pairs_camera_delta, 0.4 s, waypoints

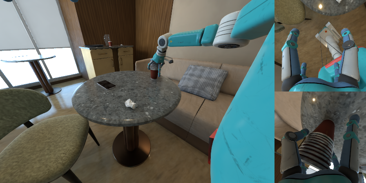R 137 -184 711, -13 52 84, -96 15 -24, 78, tips 0 -46 123, 88 0 115, 0 45 123, -87 0 116. L -152 -126 94, 0 87 49, 70 -35 62, 126, tips 0 73 123, 73 0 123, 0 -73 123, -73 0 123. Camera 278, 0 -87 -49

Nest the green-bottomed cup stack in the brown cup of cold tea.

R: position x=+0 y=+0 z=+0 grip=+27 thumb thumb_x=+0 thumb_y=-13 thumb_z=+0 index index_x=+7 index_y=+0 index_z=-7 middle middle_x=+0 middle_y=+14 middle_z=+0 ring ring_x=-8 ring_y=+0 ring_z=-7 | L: position x=+0 y=+0 z=+0
